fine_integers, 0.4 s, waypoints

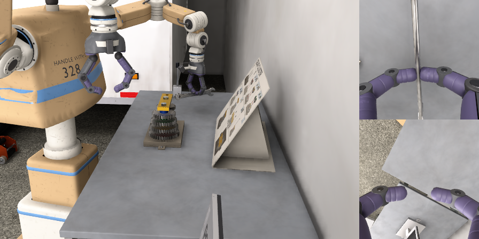R 302 -246 291, 0 0 -100, 76 65 0, 28, tips 0 -23 130, 0 22 131. L 371 463 78, 0 0 -100, -77 64 0, 0, tips 0 8 130, 0 -9 130. Base. Camera 679 -1048 562, -23 90 -36, 97 25 1
30178,-24561,29115,13195,28503,-7,2839,0,-2281,13019,0,2218,13101,37060,46271,7799,13360,-28379,32,2,0,751,12993,0,-911,12951,0,0,0

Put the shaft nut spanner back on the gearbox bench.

30169,-24561,29115,13196,28506,8,2826,0,-2277,13020,0,2209,13109,36563,49205,5312,19329,-24754,-17,0,0,-611,11871,0,789,12049,1,0,0
